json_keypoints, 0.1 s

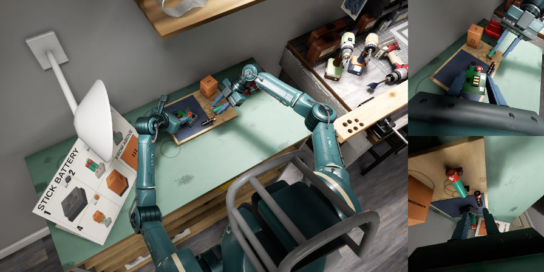R 588 -205 958, 5 64 -77, -100 -1 -7, 31. L 605 -40 999, 29 -71 -65, -92 -38 1, 46. Base. Camera 27 227 2014, 39 -27 -88, -50 -87 4
{"right": {"points": [581.5, -281.4, 1049.5, 613.0, -204.4, 959.4, 562.1, -204.7, 955.8]}, "left": {"points": [570.8, 44.6, 1076.2, 575.1, -52.9, 998.9, 635.8, -27.6, 998.4]}, "base": [0.0, 0.0, 0.000]}

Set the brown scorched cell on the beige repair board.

{"right": {"points": [582.5, -321.7, 1045.9, 622.1, -244.7, 959.1, 571.9, -245.0, 950.8]}, "left": {"points": [570.8, 44.3, 1076.3, 577.1, -52.2, 998.9, 633.8, -28.6, 998.4]}}
